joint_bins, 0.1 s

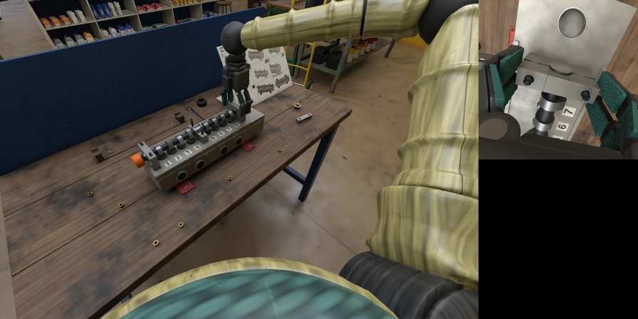R joints 128 46 50 102 -67 -75 -66, 751 -277 148, 1 0 -100, -94 -34 -1, 85. Torso joints 583. Base. Camera 124 -31 571, 63 -26 -73, -38 -92 0

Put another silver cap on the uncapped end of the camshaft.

128 128 128 128 128 128 128 218 128 128 128 128
